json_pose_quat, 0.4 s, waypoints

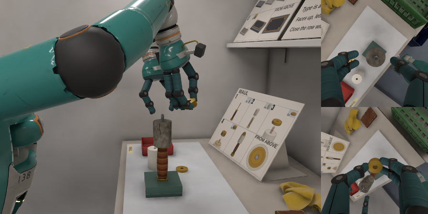R 553 -64 1125, 35 12 -93, -61 -72 -32, 21, tips 0 -19 145, 12 18 146, -12 18 146. L 510 105 1072, 19 -28 -94, -82 -57 1, 67, tips 0 43 142, 12 -41 143, -12 -42 143. Base. Camera 414 -742 1247, 10 97 -20, 99 -10 0
{"right": {"position": [0.553, -0.064, 1.125], "rotation": [0.121, -0.917, 0.352, -0.143], "gripper": 0.021, "thumb": [0.000, -0.019, 0.145], "index": [0.012, 0.018, 0.146], "middle": [-0.012, 0.018, 0.146]}, "left": {"position": [0.510, 0.105, 1.072], "rotation": [0.082, 0.873, -0.455, 0.151], "gripper": 0.067, "thumb": [0.000, 0.043, 0.142], "index": [0.012, -0.041, 0.143], "middle": [-0.012, -0.042, 0.143]}, "base": [0.000, 0.000, 0.000]}

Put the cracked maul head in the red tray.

{"right": {"position": [0.554, -0.063, 1.125], "gripper": 0.006, "thumb": [0.000, 0.001, 0.136], "index": [0.012, 0.002, 0.140], "middle": [-0.012, 0.004, 0.140]}, "left": {"position": [0.511, 0.100, 1.033], "rotation": [0.084, 0.872, -0.458, 0.149], "gripper": 0.066, "thumb": [0.000, 0.042, 0.142], "middle": [-0.012, -0.042, 0.144]}}
